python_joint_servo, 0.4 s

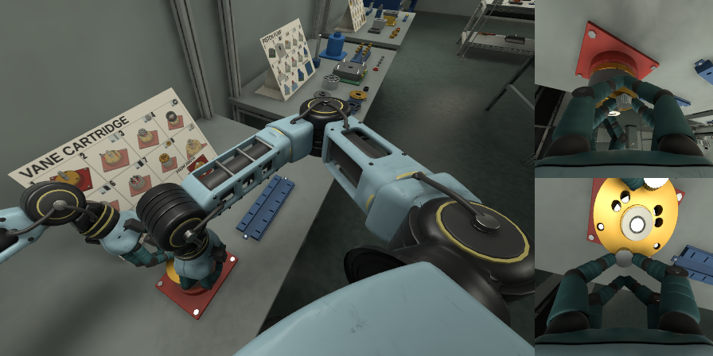R joints 82 26 -90 127 -98 92 -32, 301 -27 114, 0 0 -100, 68 -73 0, 17, tips 18 -16 130, 19 17 130, -19 6 130, -19 -4 131. L joints 80 38 -90 101 -74 73 25, 404 35 105, -26 -39 -88, 83 -56 0, 0, tips 19 4 129, 19 -5 130, -19 -17 130, -19 17 130. Torso joints 678. Base. Camera 117 -45 574, 53 -38 -76, -58 -81 0
right.servo_j([1.437, 0.452, -1.571, 2.209, -1.705, 1.599, -0.560])
right.gripper.move(0.017)
right.move_thumb(0.018, -0.016, 0.130)
right.move_index(0.019, 0.017, 0.130)
right.move_middle(-0.019, 0.006, 0.130)
right.move_ring(-0.019, -0.004, 0.131)
left.servo_j([1.402, 0.656, -1.569, 1.770, -1.288, 1.269, 0.436])
left.gripper.move(0.000)
left.move_thumb(0.019, 0.004, 0.129)
left.move_index(0.019, -0.005, 0.130)
left.move_middle(-0.019, -0.017, 0.130)
left.move_ring(-0.019, 0.017, 0.130)
torso.move(0.678)
base.move(0.000, 0.000, 0.000)

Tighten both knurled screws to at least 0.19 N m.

right.servo_j([1.438, 0.450, -1.570, 2.210, -1.705, 1.600, -0.556])
right.gripper.move(0.002)
right.move_thumb(0.019, 0.007, 0.119)
right.move_index(0.014, -0.019, 0.107)
right.move_middle(-0.019, -0.027, 0.105)
right.move_ring(-0.019, 0.030, 0.104)
left.servo_j([1.404, 0.562, -1.559, 1.646, -1.244, 1.388, 0.204])
left.move_thumb(0.019, -0.017, 0.116)
left.move_index(0.019, 0.027, 0.105)
left.move_middle(-0.019, 0.018, 0.109)
left.move_ring(-0.019, -0.019, 0.108)
